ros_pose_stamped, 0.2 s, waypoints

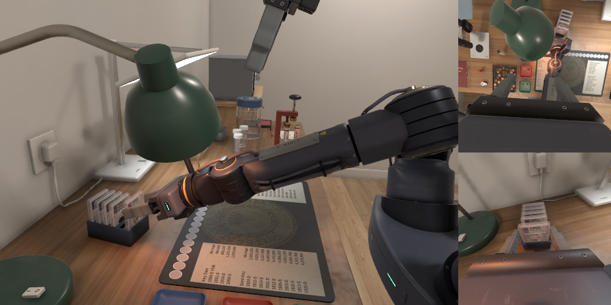R 681 18 81, 90 -17 -41, -19 -98 -2, 63. L 448 143 386, 32 4 -95, -1 -100 -5, 84. Camera 430 592 415, 11 -94 -33, -99 -13 3
right_pose: {position: {x: 0.6813, y: 0.0181, z: 0.0810}, orientation: {x: 0.835, y: -0.088, z: 0.542, w: 0.044}}
right_gripper: {position: 0.0628}
left_pose: {position: {x: 0.4478, y: 0.1433, z: 0.3865}, orientation: {x: -0.987, y: 0.009, z: -0.160, w: 0.023}}
left_gripper: {position: 0.0838}

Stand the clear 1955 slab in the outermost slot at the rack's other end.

right_pose: {position: {x: 0.6821, y: 0.0184, z: 0.0719}, orientation: {x: 0.834, y: -0.084, z: 0.543, w: 0.051}}
right_gripper: {position: 0.0563}
left_pose: {position: {x: 0.4476, y: 0.1435, z: 0.3865}, orientation: {x: -0.987, y: 0.009, z: -0.160, w: 0.024}}
